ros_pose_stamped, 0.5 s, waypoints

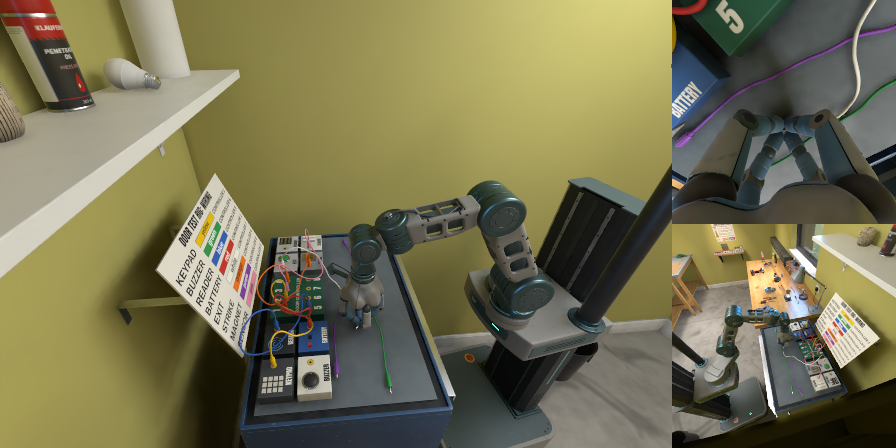R 583 36 992, 0 0 -100, -100 6 0, 7, tips 0 -13 156, 13 0 156, 0 13 156, -13 0 156. Base. Camera 771 561 1676, -19 -81 -55, -97 23 -1
pose: {position: {x: 0.5834, y: 0.0358, z: 0.9915}, orientation: {x: 0.685, y: -0.728, z: 0.000, w: 0.001}}
gripper: {position: 0.0068}
thumb: {thumb_x: 0.0000, thumb_y: -0.0129, thumb_z: 0.1561}
index: {index_x: 0.0132, index_y: 0.0000, index_z: 0.1564}
middle: {middle_x: 0.0000, middle_y: 0.0128, middle_z: 0.1560}
ring: {ring_x: -0.0132, ring_y: 0.0000, ring_z: 0.1559}
base: {forward: 0.0000, left: 0.0000, turn_left: 0.000}

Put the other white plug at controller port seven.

pose: {position: {x: 0.5834, y: 0.0360, z: 0.9942}, orientation: {x: 0.685, y: -0.728, z: 0.000, w: 0.001}}
gripper: {position: 0.0003}
thumb: {thumb_x: 0.0000, thumb_y: -0.0063, thumb_z: 0.1529}
index: {index_x: 0.0011, index_y: 0.0000, index_z: 0.1499}
middle: {middle_x: 0.0000, middle_y: 0.0003, middle_z: 0.1496}
ring: {ring_x: -0.0016, ring_y: 0.0000, ring_z: 0.1495}
